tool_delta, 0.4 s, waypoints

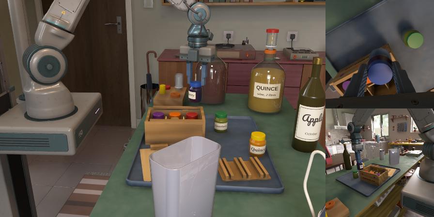R 115 284 1041, 0 100 0, 88 0 -47, 39. Camera 466, 0 35 94, 100 1 0

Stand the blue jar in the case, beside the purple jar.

R353429511500500540490
